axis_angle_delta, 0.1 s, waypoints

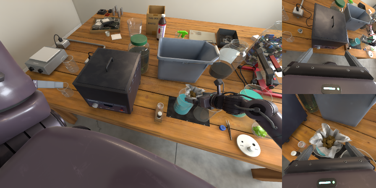R 579 -84 185, 47 52 -71, 72 -70 -4, 110. L 206 438 418, 67 -11 -73, 15 -95 28, 110. Base. Camera 119 32 728, 51 26 -82, 44 -90 0

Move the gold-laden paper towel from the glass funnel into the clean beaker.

right position: 0.7 0.9 0.0; rotation: -0.91 0.41 -0.04 0.3
left position: -0.1 0.0 -0.1; rotation: -0.09 -1.00 -0.01 0.1
base: 0.0 0.0 0.0
